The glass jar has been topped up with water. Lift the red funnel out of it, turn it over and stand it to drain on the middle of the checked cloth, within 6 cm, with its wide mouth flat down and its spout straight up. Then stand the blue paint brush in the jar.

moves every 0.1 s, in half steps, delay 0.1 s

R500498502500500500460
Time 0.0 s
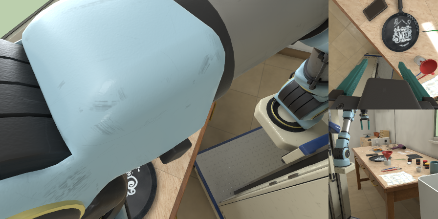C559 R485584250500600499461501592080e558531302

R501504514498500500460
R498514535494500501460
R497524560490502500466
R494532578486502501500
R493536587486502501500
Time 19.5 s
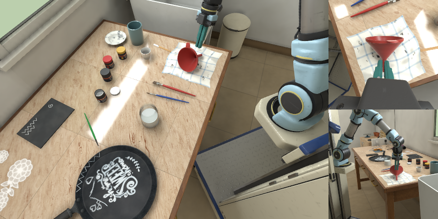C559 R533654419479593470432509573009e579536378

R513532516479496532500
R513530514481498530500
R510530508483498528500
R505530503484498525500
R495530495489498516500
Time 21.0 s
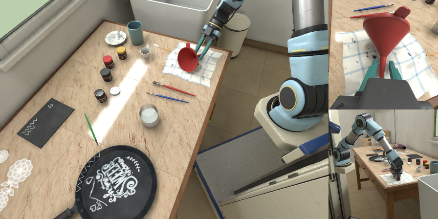C559 R533670420451571449427500569029e591554403

hold
R502498498500500500495
hold
R500498500500500500495
hold
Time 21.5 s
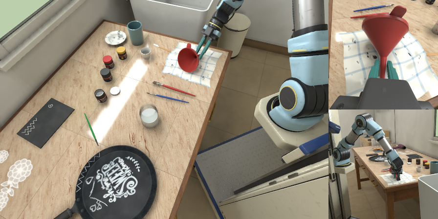C559 R533670420451571449427500569019e591554402

hold
R500496500502500498500
R500482498505502493495
R500464498510504486500
R499450496514504477500
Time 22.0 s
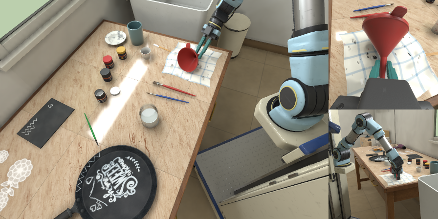C559 R533668420453573450428500569017e590552401

R497444496517506471500
R497448496519506468500
R499458496517506469500
R499464496519506468500
R499468496519506468500
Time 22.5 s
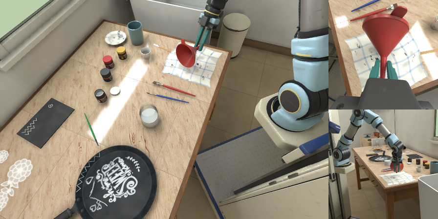C559 R532656419472589465433508574017e582538382

R499468496519506468500
R499466496519506470500
R499466496519506470500
R500472498519506468500
R500478498519506468500
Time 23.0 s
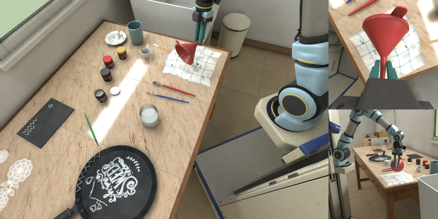C559 R532647418498599484441512579017e574531367

R499484496519506468500
R499490496519506468500
R499492496519506468500
R499492496519506468500
R499492496519508468500
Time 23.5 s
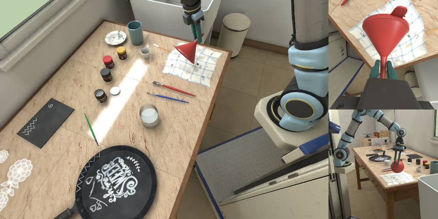C559 R532643417528596501449514585017e563532360

R499492496519508468500
R497490496519506468500
R497492496521506468500
R499496496519506468500e442532480
R499502496519506468500
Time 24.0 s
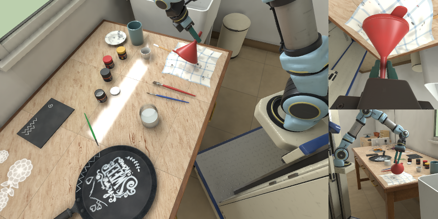C559 R531641416556582515459512591017e550538356

R499508496519506468500
R499512496519506470500
R499516496519506470500
R497516494519506468500
R497514494519506470500
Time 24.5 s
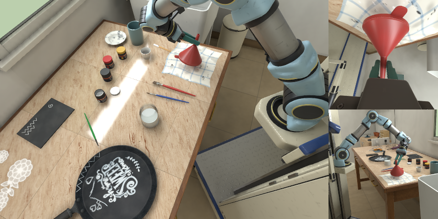C559 R531644415578558524467506594017e533550352

R499512496516504475500
R499510496511504482500
R500504498506502491500
R500498500502500498500
R502498500
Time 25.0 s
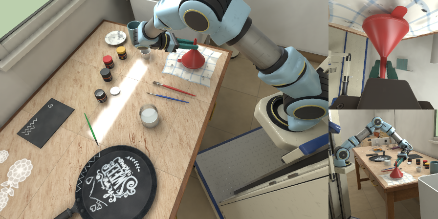C559 R530647414589538526472499596017e522563351

hold
hold
hold
R502506500
R502514500
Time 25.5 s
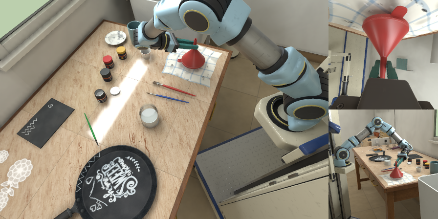C559 R530647414589538526472500596017e522563351

R500518500500500502500
R500516500
R500510500
hold
hold
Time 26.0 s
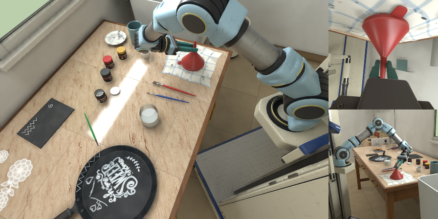C559 R530651414589538526472499596017e521565351

hold
R502498500500500500517
hold
hold
hold
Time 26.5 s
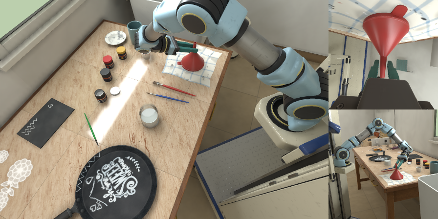C559 R530651414588538526472499596026e521565352

hold
hold
R493494495501500504500
R480486489500504512500
R472482479500508520500
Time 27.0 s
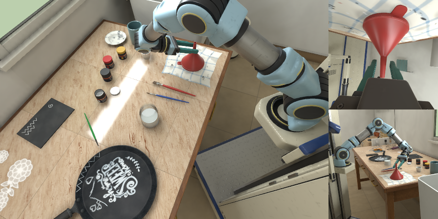C559 R529651414588539526472499596034e521565351

R470486467501512528500
R471494454500514533500
R478504447500514533500
R482510444500514535500
R481512442498514535500
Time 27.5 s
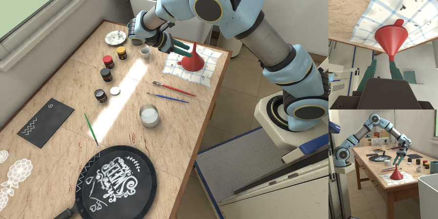C559 R522649404577561518483493598034e528554348

R481512442498514535500
R481510442500516535500
R482510444500516535500
R479510443498514535500
R479508443498514535500
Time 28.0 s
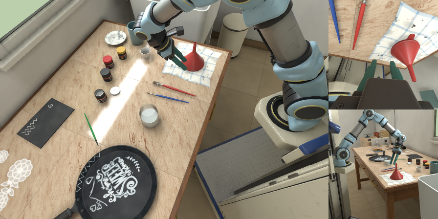C559 R516652388555583508500490600034e539542343

R479508443498514535500
R478508443500514535500
R478508443500514535500
R478508443498514535500
R478506445498514535500
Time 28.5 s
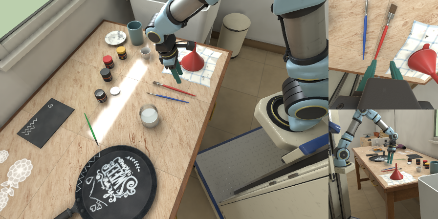C559 R510655372526597502516493598034e552532338

R481504449499514531500
R484502458500510524500
R491502473499506516500
hold
hold
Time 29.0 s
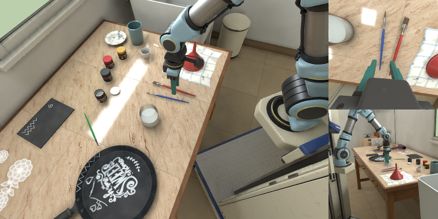C559 R505657360501600500528499596034e561527334

hold
R500516500500500500495
R498534498
R498548498500500500495
R500552500
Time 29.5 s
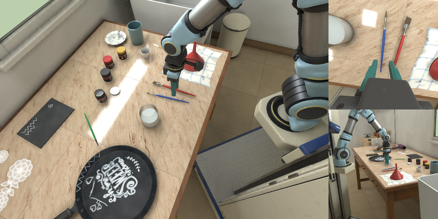C559 R505660359500600500528500596029e559528335

R500548500
R500540500
R500528500
R502518500
R502508500
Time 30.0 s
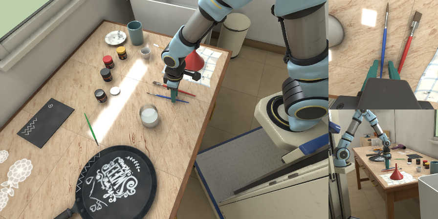C559 R505673359500600500528500596025e550533338

R500502500
hold
hold
R500500500500500500476
hold
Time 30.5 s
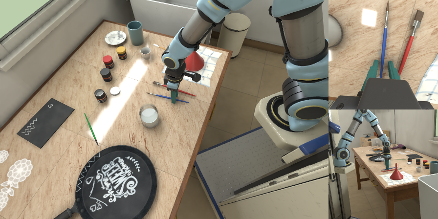C559 R505674359500600500528500596024e549534338

hold
hold
hold
hold
R502490498498502498500
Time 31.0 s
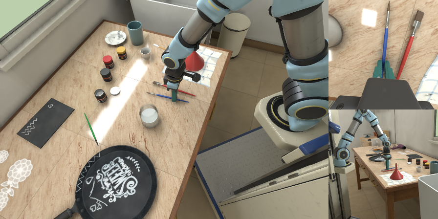C559 R505674359500600500528500596006e549534338

R501470496495506497500
R498452490491512494500
R493440481484518489500
R489436474479520484500
R486438468477522484500
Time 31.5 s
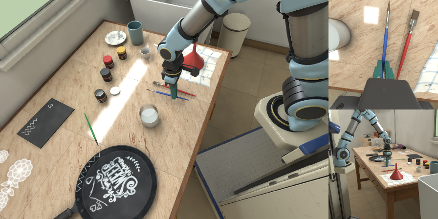C559 R504664357505600492537505593006e553531338

R483442464477524484500
R483442462476526482500
R483442462476526482500
R483440464475524484500
R481440465475524484500
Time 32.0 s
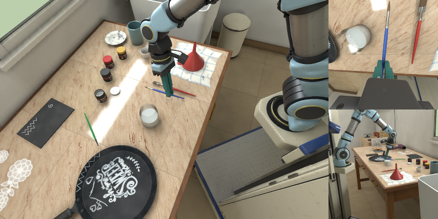C559 R500648347517593468559516579006e554531339

R481440463477524484500
R481440463477524484500
R481440465477526484500
R481440465476526482500
R481438463474524482500
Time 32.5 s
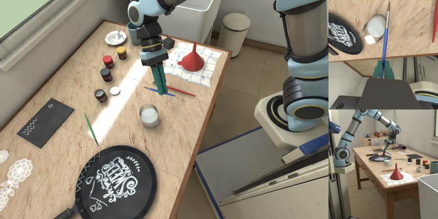C559 R494631337520581444578521559006e552533341

R479442465475524484500
R480448467477526484500
R478458469477526484500
R477474476477524484500
R478486478477524484500
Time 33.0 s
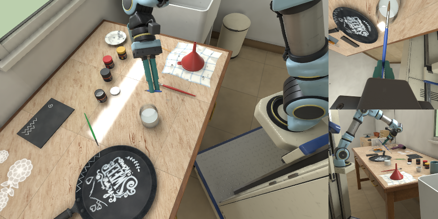C559 R489617328516563424593517534006e551534343

R478494480477526484500
R476496482477526484500
R476498482477524484500
R479500484479522485500
R483498487484518489500
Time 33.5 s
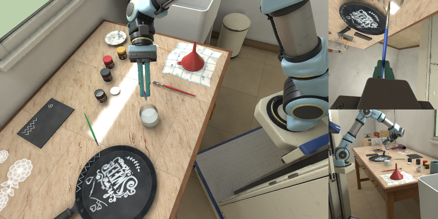C559 R482615322505542410600506508006e546537346

R490498492489512494500
hold
hold
R500498500
hold
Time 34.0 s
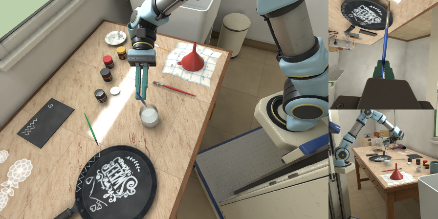C559 R479615320498534406600500498006e545539348

R500508500
R502524502
R502542502
R501554504
R499558506
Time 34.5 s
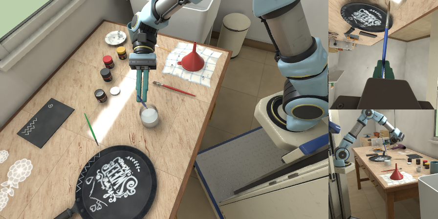C559 R479620320498534406600501498006e543541349

R499556508e469528508
R502552510
R502546512
R501538514
R500530510
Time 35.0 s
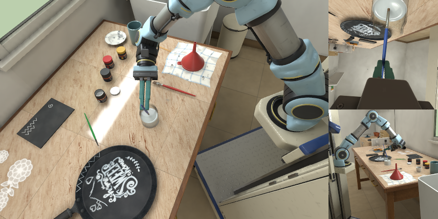C559 R479635323498534406600501498006e535548352

R501520506
hold
hold
hold
R502498500500500498540
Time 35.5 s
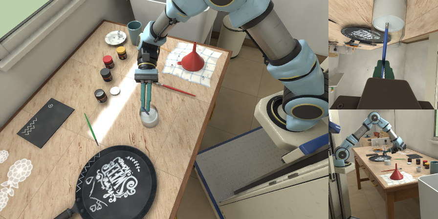C559 R479640324498534406600501499006e533551354

R502498500500500498540
R500498500500500500540
R500498500500500502532
hold
hold
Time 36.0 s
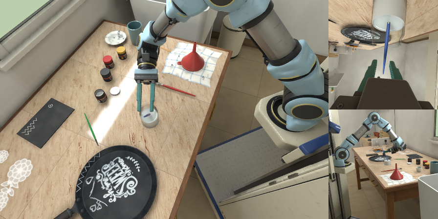C559 R479640324499534406600500499036e533551354

hold
hold
R501492508
R502480524
R503460540
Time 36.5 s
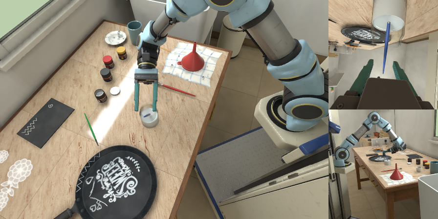C559 R479639325498534406600500499050e533551354

R503440550
R503432550
R503436540
R503454526
R502478512
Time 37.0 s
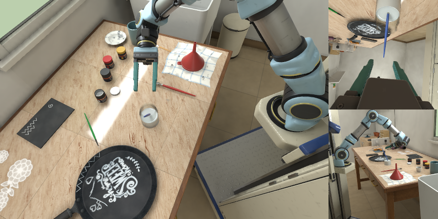C559 R480625337498534406600501499050e539547357

hold
hold
hold
hold
hold
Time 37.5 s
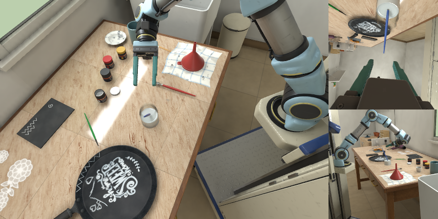C559 R480622339498534406600501498050e540546357

hold
hold
hold
hold
hold
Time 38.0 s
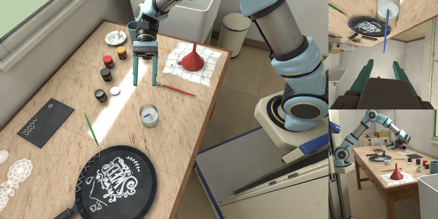C559 R480622339498534406600501498050e540546357

hold
hold
hold
hold
hold
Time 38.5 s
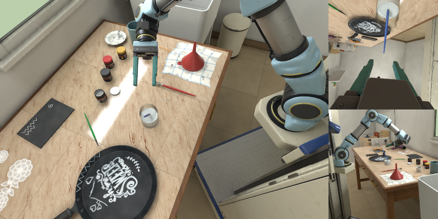C559 R480622339498534406600501498050e540546357

done
